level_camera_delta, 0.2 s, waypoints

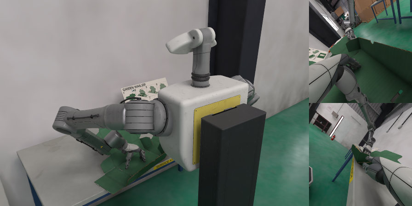R 165 924 1444, -40 89 -21, -79 -45 -42, 42, tips 30 104 101, 29 155 105, 7 170 105, -21 151 109. L -140 909 1275, 0 100 2, -78 1 -62, 98, tips 10 4 135, 25 -108 135, 6 -112 135, -11 -109 131. Base. Camera 1726, -1 39 92, 100 3 0

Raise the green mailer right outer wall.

R469476512497482503497t500500500m495494507r502512487 L499509496498501500500t500503499i500500500m503505501r500499500 B500500500
